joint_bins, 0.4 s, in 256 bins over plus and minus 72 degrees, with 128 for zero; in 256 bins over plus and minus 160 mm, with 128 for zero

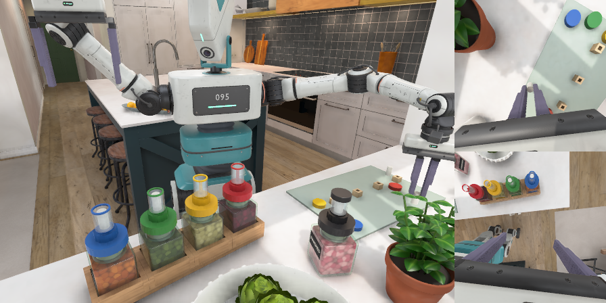R joints -5 136 35 80 -43 116 -162, 343 -376 409, 0 0 -100, 0 -100 0, 128. L joints 113 54 -124 60 -71 84 136, 536 492 75, 0 0 -100, -71 -70 0, 17. Torso joints 388. Base. Camera 1048 -243 500, -88 26 -39, 28 96 0

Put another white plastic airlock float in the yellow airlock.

128 128 128 128 128 128 128 255 143 124 133 128 129 147 127 23 128 128 128 128
